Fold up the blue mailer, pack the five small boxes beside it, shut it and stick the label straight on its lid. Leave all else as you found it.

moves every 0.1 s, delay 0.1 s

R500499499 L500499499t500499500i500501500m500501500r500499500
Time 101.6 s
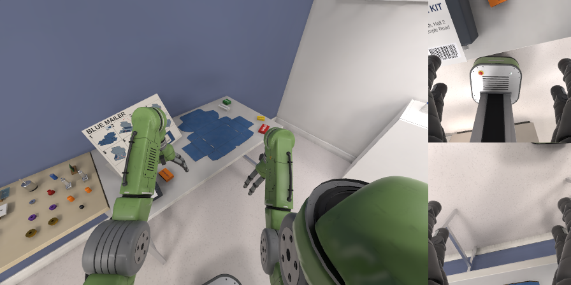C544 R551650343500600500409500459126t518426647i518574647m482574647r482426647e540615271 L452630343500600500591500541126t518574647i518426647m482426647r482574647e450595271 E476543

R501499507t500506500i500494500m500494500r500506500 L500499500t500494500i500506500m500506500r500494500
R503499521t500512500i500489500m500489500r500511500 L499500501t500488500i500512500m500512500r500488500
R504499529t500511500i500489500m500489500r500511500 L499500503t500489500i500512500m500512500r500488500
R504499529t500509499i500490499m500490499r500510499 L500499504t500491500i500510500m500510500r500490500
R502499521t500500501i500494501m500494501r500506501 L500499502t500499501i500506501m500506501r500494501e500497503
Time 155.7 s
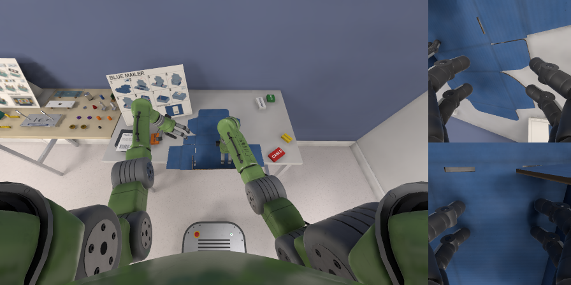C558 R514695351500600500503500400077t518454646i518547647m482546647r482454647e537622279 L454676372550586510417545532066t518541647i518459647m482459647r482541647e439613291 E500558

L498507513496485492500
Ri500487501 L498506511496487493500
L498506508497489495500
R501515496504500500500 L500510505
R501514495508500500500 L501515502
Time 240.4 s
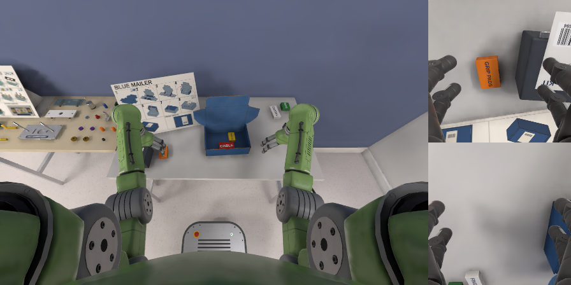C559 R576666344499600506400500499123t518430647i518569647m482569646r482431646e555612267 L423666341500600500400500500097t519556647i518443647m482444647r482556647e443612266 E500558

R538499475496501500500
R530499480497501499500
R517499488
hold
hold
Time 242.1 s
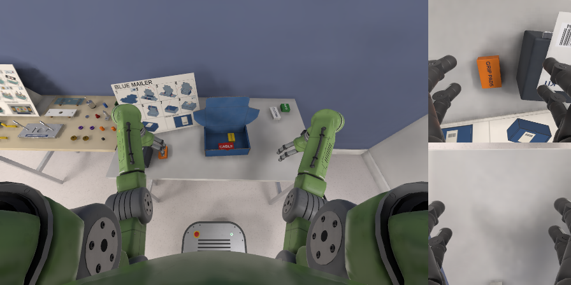C558 R594665334501600501400501500123t518430647i518569647m482569646r482431646e561612266 L424667341501600500400501500097t519556647i518443647m482444647r482556647e445612268 E500558

B518454518
B521448520
B522443522
B523440524
B524440524
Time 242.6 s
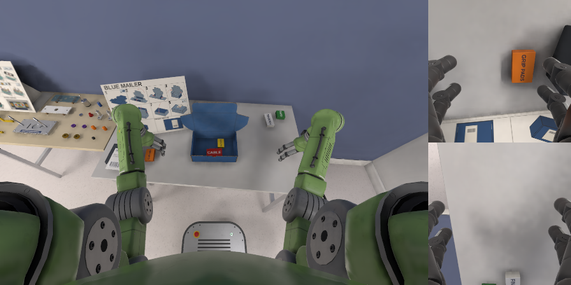C559 R593666333500600500400500500123t518430647i518569647m482569646r482431646e559611265 L423666341500600500400500500097t519556647i518443647m482444647r482556647e443612267 E500558

B523441523
B522443522
B520448520
B518454518
B515461515
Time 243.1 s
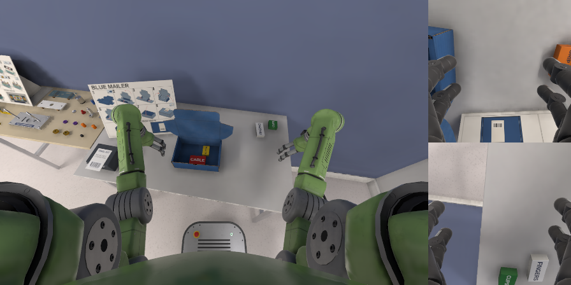C559 R593666333500600500400500500123t518430647i518569647m482569646r482431646e560611266 L423666341500600500400500500097t519556647i518443647m482444647r482556647e444612267 E500558

B512470512
B508479508
B504489504
hold
hold
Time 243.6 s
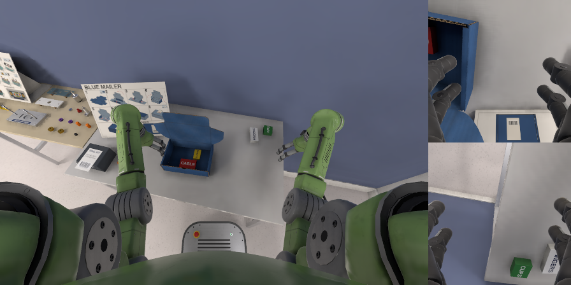C559 R592666333500600500400500500123t518430647i518569647m482569646r482431646e557611263 L422666340500600500400500500097t519556647i518443647m482444647r482556647e441612266 E500558

hold
hold
R502501500
hold
hold
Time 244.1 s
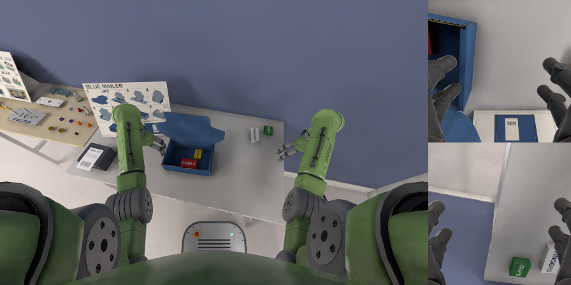C559 R594666333500600500400500500123t518430647i518569647m482569646r482431646e559611265 L423666341500600500400500500097t519556647i518443647m482444647r482556647e443612267 E500558

hold
hold
R495501505500506500500 L494501499501495500500
R490504512500512500500 L488503500501489501500
R487505516500516500500 L484505500501486502500
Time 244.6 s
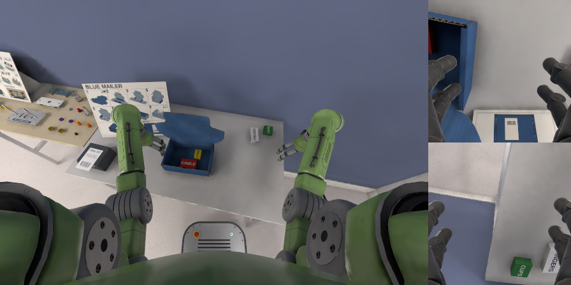C559 R593666334500600500400500504123t518430647i518569647m482569646r482431646e559611265 L422667341500600501400500496097t519556647i518443647m482444647r482556647e442612267 E500558

R486505518500518500500 L483506500502484502500
R486505519500518500500 L482506500503483502500
R486505519501518500500 L481505500502483502500
R485506518501519500500 L482505500502483502500
R485506518501519500500 L482506500502483502500
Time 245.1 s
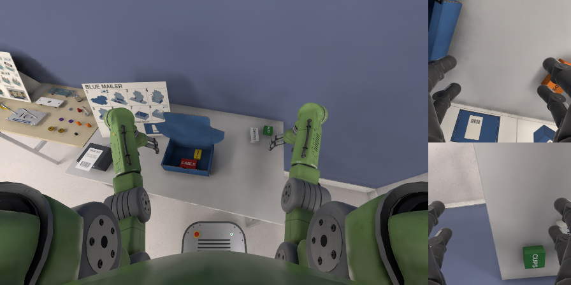C559 R585670344500600500407500536123t518430647i518569647m482569646r482431646e558610272 L413670341497600503406498467097t519556647i518443647m482444647r482556647e440613267 E500558

R486505518501518500500 L482506500502483502500
R485505519501518500500 L482505500502483503500
R485506519500519500500 L482506500502484503500
R486505518500519500500 L482505500503484502500
R486505518501518500500 L482505500503483502500
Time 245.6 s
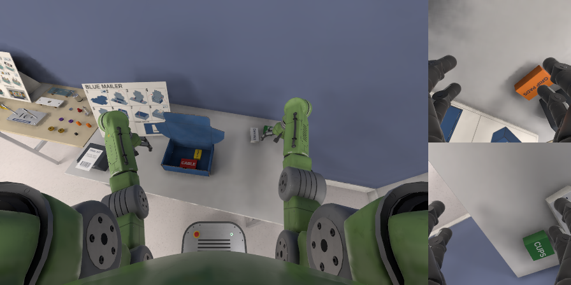C559 R578673354500600500423500564123t518430647i518569647m482569646r482431646e558608281 L404673342492600504420496441097t519556647i518443647m482444647r482556647e438614268 E500558

R486505518501518500500 L483506500502483502500
R485505518501518500500 L482505500502483502500
R486505519501518500500 L482505500502483502500
R485506519501519501500 L482505500502483503500
R486505519501519500500 L483505500502483503500
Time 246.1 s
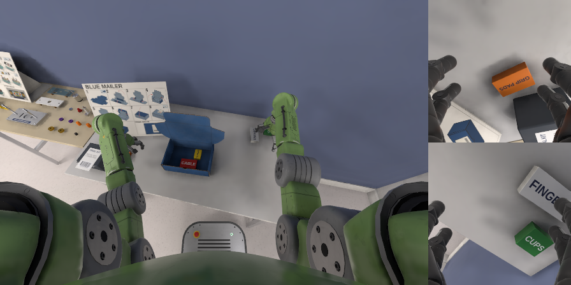C559 R569677366501600500454501589123t518430647i518569647m482569646r482431646e556605290 L392677343487599505446497416097t519556647i518443647m482444647r482556647e435615270 E500558

R486505518501518500500 L483505501502483502500
R486505518501518500500 L482505500502484502500
R486505518500518500500 L482505500503484502500
R486505518500518500500 L483505500502484502500
R487504516501516500500 L485504500502485502500
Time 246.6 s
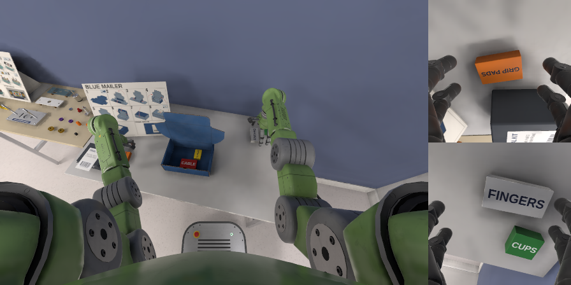C559 R562680377500600499488501599123t518430647i518569647m482569646r482431646e554601302 L382680343482598503475498403097t519556647i518443647m482444647r482556647e432615274 E500558

R490503512501513500500 L488504499502488502500
R495501506501507500500 L494501499
hold
L501499499500500500500
hold
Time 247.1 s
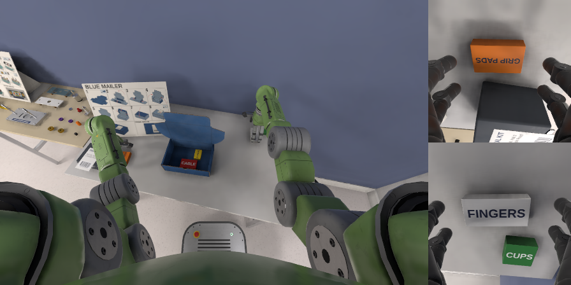C559 R557682382501600499507501600123t518430647i518569647m482569646r482431646e552598308 L377682343479598502492500400097t519556647i518443647m482444647r482556647e430614275 E500558

hold
hold
hold
hold
R501499498
hold
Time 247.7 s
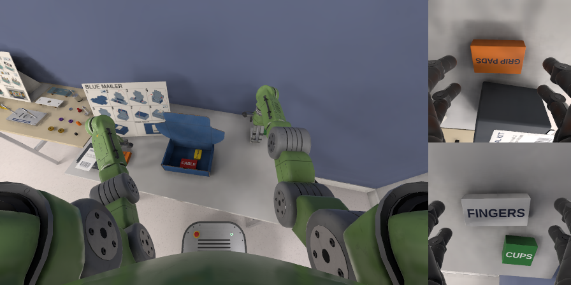C559 R557682382501600500507500600123t518430647i518569647m482569646r482431646e552598308 L377682343479598502492500400097t519556647i518443647m482444647r482556647e429614276 E500558

hold
hold
R502509496500501501500t500507500i500494500m500494500r500506500
R504518493t500512500i500489500m500488500r500512500
R503521494t500512500i500488500m500488500r500512500
R501519497t500508500i500489500m500488500r500512500
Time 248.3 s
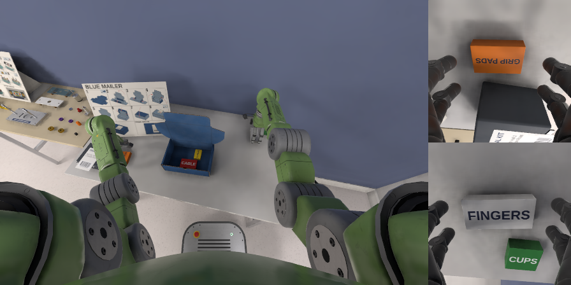C559 R558686381500600499508501600111t518437647i518564647m482563647r482437647e553600308 L377682343479598502492500400097t519556647i518443647m482444647r482556647e429614276 E500558

R501511499t500505500i500495500m500495500r500505500
Rt500504500i500495500m500495500r500505500e499517495
Rt500505500i500495500m500501500r500500501e498517494
Rt500497501i500494501m500494501r500506501
Rt500502501i500486501m500485501r500515501
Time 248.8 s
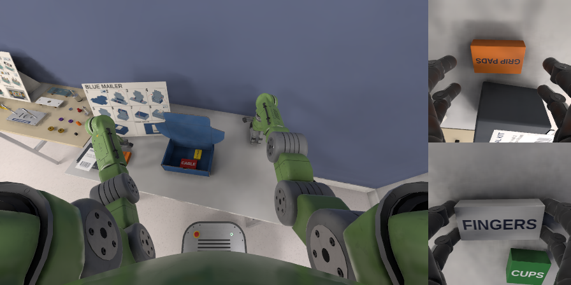C559 R559691381500600500508500600092t518446647i518554647m482554646r482445647e553605307 L377682343479598502492500400097t519556647i518443647m482444647r482556647e429614276 E500558

R500500498t500509501i500478500m500476499r500524499
Rt500512500i500478499m500477499r500525499
Rm500479499
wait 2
R500485498t500510501e499501496
R498471496e498499491
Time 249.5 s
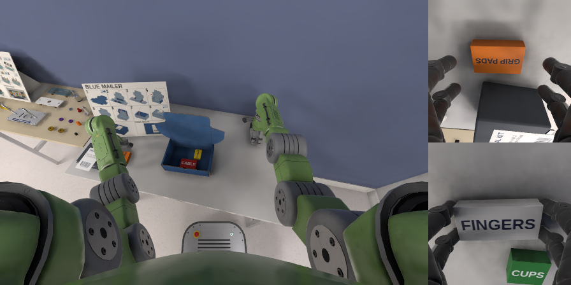C559 R558691381500600499508501600090t518445647i518551647m482551647r482446647e553605307 L377682343479598502492500400097t519556647i518443647m482444647r482556647e429614276 E500558

R491468487501496500500
R482474475500492500500
R475482466499490500500
R471487462500488500500 Le500505501
R469490459499487500500
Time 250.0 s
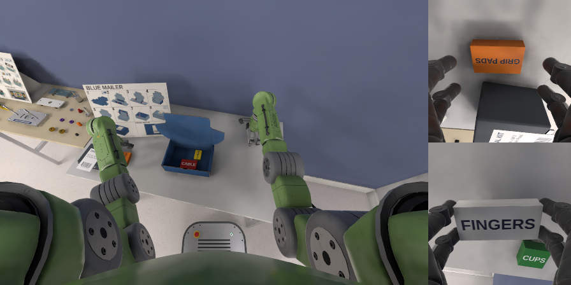C559 R550679370500600501496499600090t518445647i518551647m482551647r482446647e549610294 L377684343479598502492500400097t519556647i518443647m482444647r482556647e429615276 E500558

R469491459499487500500
R469491460499487500500
R469491459499487500500
R468490460499487500500
R467491461499487501500
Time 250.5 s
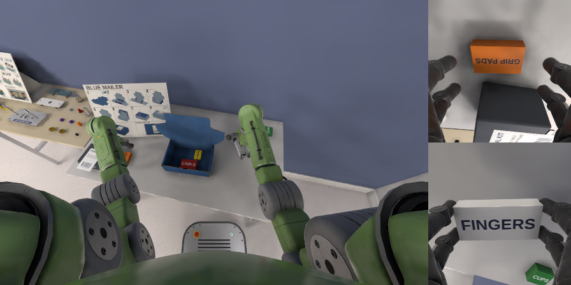C559 R534675350501600501474499596090t518445647i518551647m482551647r482446647e544614272 L377684344480598502492500400097t519556647i518443647m482444647r482556647e429616276 E500558

R465492465498485501500
R463493469498483500500e495504485
R462494478499482500500e493506493 Le500499500
R462496486499482501500
R463497494499482501500
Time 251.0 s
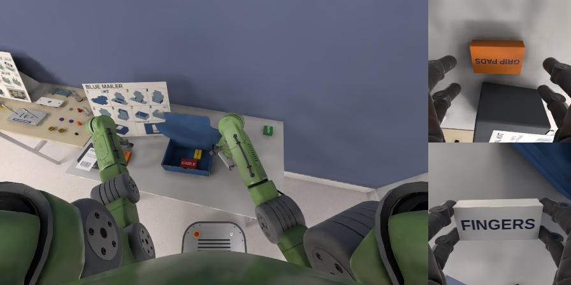C559 R515670333501600501447500585090t518445647i518551647m482551647r482446647e541614261 L377683344480598502492500400097t519556647i518443647m482444647r482556647e429615277 E500558

R465499498500482501500
R465498501500482501500
R465498502500482500500
R465499502500482500500
R466499502500483501500
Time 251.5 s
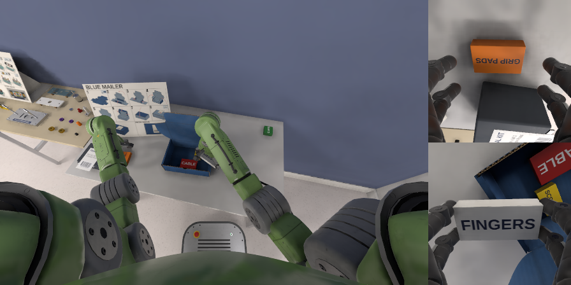C559 R492669333501600500419501559090t518445647i518551647m482551647r482446647e534614266 L377683344479598502492500400097t519556647i518443647m482444647r482556647e429615276 E500558

R466498503500483501500
R466498503500482501500
R466499502500482501500
R467499502501483501500
R471498502501485501500
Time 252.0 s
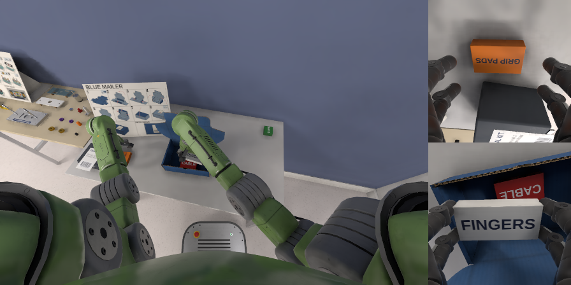C559 R473669334501600499404501529090t518445647i518551647m482551647r482446647e523612274 L377683344479598502492500400097t519556647i518443647m482444647r482556647e430615276 E500558

R478498501500488501500
R488499500500493501500
R497499500
hold
hold
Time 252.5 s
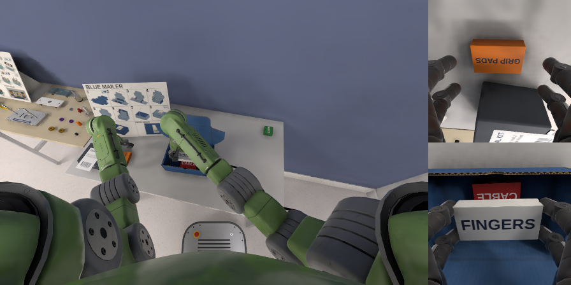C559 R465669335501600500401501514090t518445647i518551647m482551647r482446647e516610278 L377683344479598502492500400097t519556647i518443647m482444647r482556647e430615276 E500558

hold
hold
R502500499
hold
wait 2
R502513498
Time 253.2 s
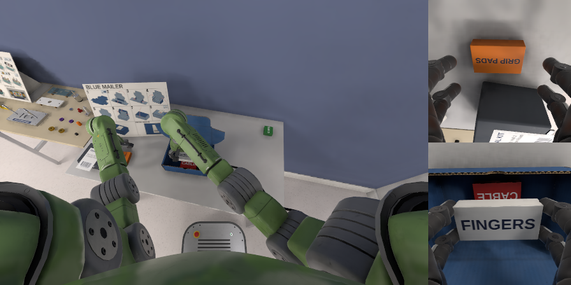C559 R465669336500600500401500514090t518445647i518551647m482551647r482446647e517610278 L377683344480598502492500400097t519556647i518443647m482444647r482556647e430615276 E500558

R503528498500501500500
R503533498
R502530499
R501522499e500512500
R501513499
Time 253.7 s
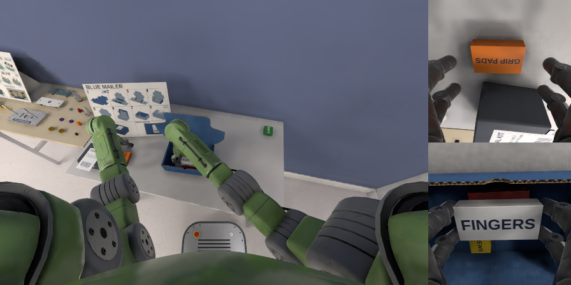C559 R466683335501600499401501515090t518445647i518551647m482551647r482446647e517615278 L377683344479598502492500400097t519556647i518443647m482444647r482556647e430615276 E500558

R501506499
L501497499
hold
hold
Rt500508501i500485500m500484500r500519500
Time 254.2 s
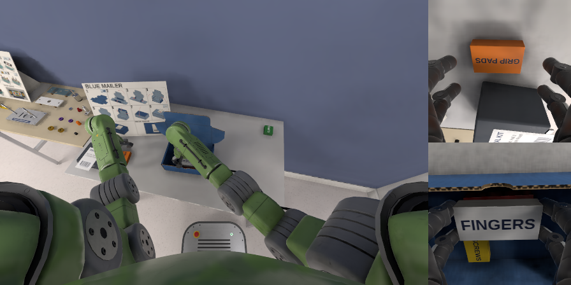C559 R466685335500600500401500515090t518445647i518551647m482551647r482446647e517616278 L377681344479598502492500400097t519556647i518443647m482444647r482556647e430615276 E500558

R501499499t500503500i500495500m500495500r500506500
Rt500499500i500501500m500501500r500499500
R501498499t500499500i500501500m500501500r500499500
Rt500498500i500502500m500502500r500499500
R501495499t500498500i500502500m500502500r500498500
R501482499t500495500i500507500m500507500r500495500
R501468499t500496499r500495500
R504462499t500498499r500497500
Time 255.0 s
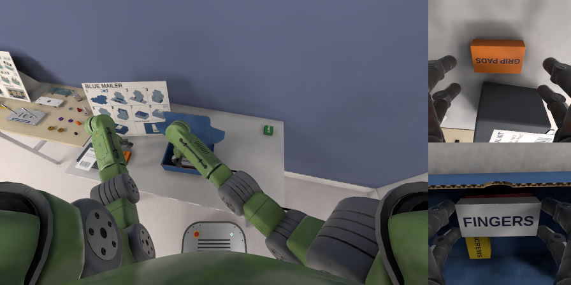C559 R466682335500600500401500515098t518441647i518555647m482555647r482442647e517615277 L377681344480598502492500400097t519556647i518443647m482444647r482556647e430614276 E500558

R510465499r500500499
R525477501r500501500
R540491502500501500500
R550498502
R554500502
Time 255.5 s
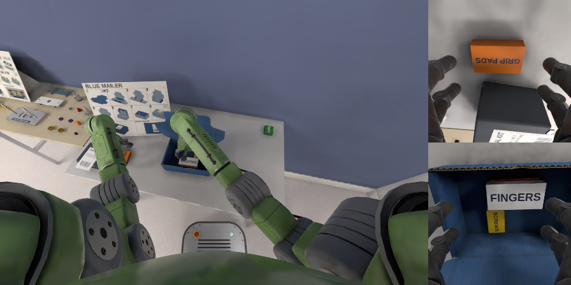C559 R476667336500600501401500515105t518439646i518560647m482560647r482440646e524611274 L378682344480598502492500400097t519556647i518443647m482444647r482556647e430614276 E500558

R555501502499501499500
R554501502
R554501502500501499500
R554501503
R554501503500501499500
